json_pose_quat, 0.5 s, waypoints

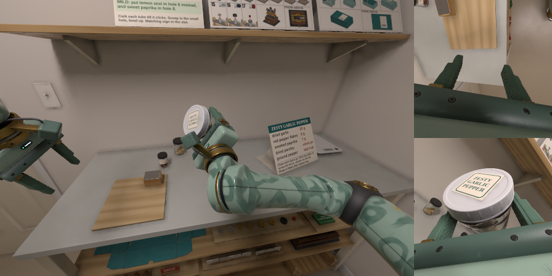R 556 -49 338, 98 14 16, -6 -53 85, 84. L 477 295 267, 30 -8 -95, -91 27 -31, 66. Base. Camera 173 -13 506, 87 -10 -48, -12 -99 0
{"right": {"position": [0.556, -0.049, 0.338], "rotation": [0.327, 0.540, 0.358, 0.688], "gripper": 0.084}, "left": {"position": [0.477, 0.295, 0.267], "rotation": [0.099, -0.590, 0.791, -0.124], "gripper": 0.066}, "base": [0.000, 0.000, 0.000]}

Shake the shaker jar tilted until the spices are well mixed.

{"right": {"position": [0.552, -0.046, 0.351], "rotation": [0.488, 0.430, 0.491, 0.580], "gripper": 0.074}, "left": {"position": [0.475, 0.297, 0.267], "rotation": [0.100, -0.591, 0.791, -0.126]}}
